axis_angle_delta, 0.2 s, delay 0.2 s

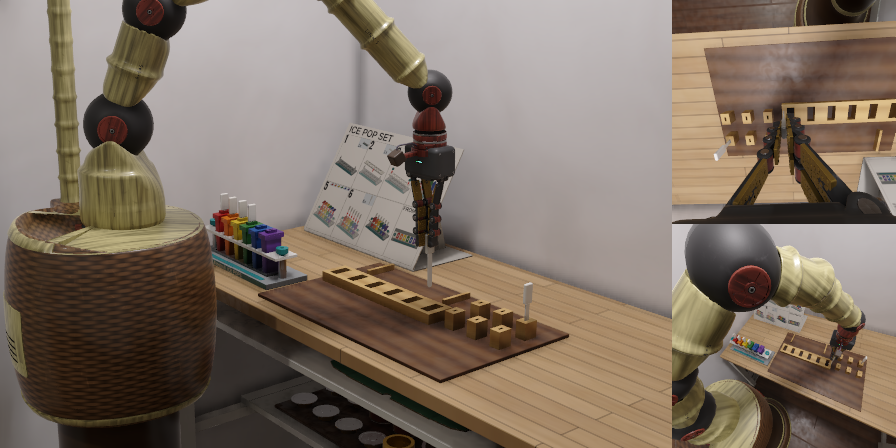R 566 -241 186, 2 -1 -100, -23 97 -1, 7. Base. Camera -406 -1923 767, 40 87 -28, 91 -42 0

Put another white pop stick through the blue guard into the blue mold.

position: -4.1 9.9 1.5; rotation: 0.83 0.55 0.05 0.6; gripper: 0.0
